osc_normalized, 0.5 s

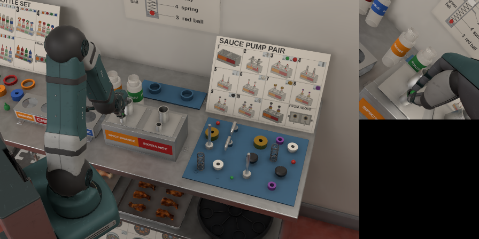R 383 298 148, 12 10 -99, 75 64 15, 0, tips 15 35 125, 16 57 126, 7 44 68. Base. Camera -166 -826 1350, 41 57 -71, 80 -61 -3

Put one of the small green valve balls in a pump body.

[0.000, 0.000, 0.000, 0.000, 0.000, 0.000, 0.80, -0.006, -0.087, 0.009, -0.014, 0.090, 0.007, 0.000, 0.000, 0.012, 0.000, 0.000, 0.000]
